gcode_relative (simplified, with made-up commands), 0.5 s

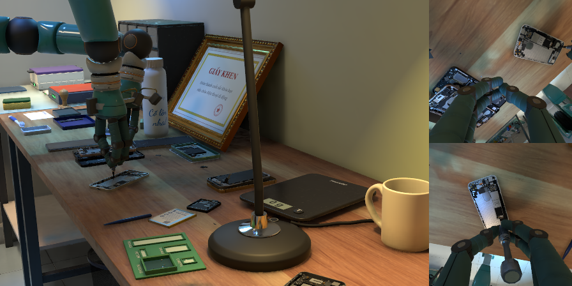R 502 -97 62, 1 0 -100, 28 -96 0, 3, tips 0 -9 145, 12 9 146, -12 13 146. L 562 49 56, -29 -12 -95, -70 -65 29, 0, tips 0 6 145, 12 -4 146, -12 -3 146. Base. Camera 172 -1256 391, 43 87 -25, 90 -45 -2

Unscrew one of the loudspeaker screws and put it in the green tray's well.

T1 G91 G1 X-1.8 Y-1.2 Z-7.8 A0.0 B-0.1 C-7.1 S0.0
T1 M100 (thumb) 0.0 -6.2 3.4
T1 M100 (index) 0.0 4.7 2.0
T1 M100 (middle) 0.0 4.0 2.5
